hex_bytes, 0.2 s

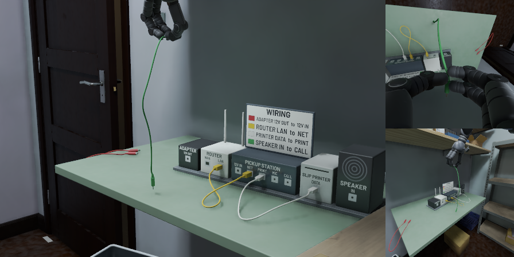R -70 56 1322, 4 93 38, -68 -25 69, 0, tips 0 -14 159, 15 5 159, -15 9 160. Base. Camera 474, 0 22 98, 100 0 0

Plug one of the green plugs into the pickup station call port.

79157A6EB84383A7BFFFF800800800800800800800800800800800800
